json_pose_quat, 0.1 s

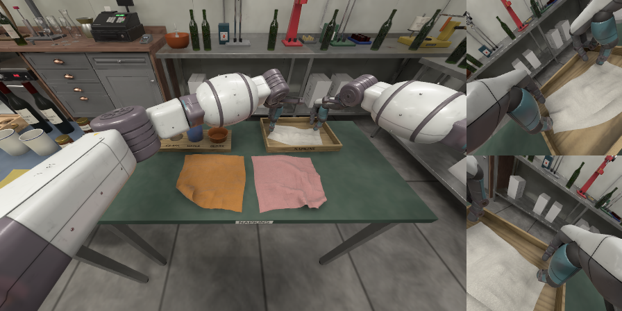R 906 -394 859, 0 5 -100, 100 2 1, 13, tips 21 35 153, 23 81 155, 9 54 92. L 881 -183 877, 0 -1 -100, -97 26 0, 24, tips 21 -27 153, 22 -89 155, 9 -54 92. Base. Head 0 46. Camera 233 0 1334, 70 0 -72, 0 -100 0
{"right": {"position": [0.906, -0.394, 0.859], "rotation": [0.014, -0.698, -0.716, -0.018], "gripper": 0.013, "thumb": [0.021, 0.035, 0.153], "index": [0.023, 0.081, 0.155], "middle": [0.009, 0.054, 0.092]}, "left": {"position": [0.881, -0.183, 0.877], "rotation": [0.001, 0.608, -0.794, 0.004], "gripper": 0.024, "thumb": [0.021, -0.027, 0.153], "index": [0.022, -0.089, 0.155], "middle": [0.009, -0.054, 0.092]}, "base": [0.000, 0.000, 0.000], "head": [0.001, 0.801]}

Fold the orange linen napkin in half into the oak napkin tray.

{"right": {"position": [0.913, -0.394, 0.862], "gripper": 0.012, "index": [0.023, 0.082, 0.155], "middle": [0.009, 0.054, 0.093]}, "left": {"thumb": [0.021, -0.028, 0.153], "index": [0.022, -0.088, 0.155], "middle": [0.009, -0.054, 0.093]}}
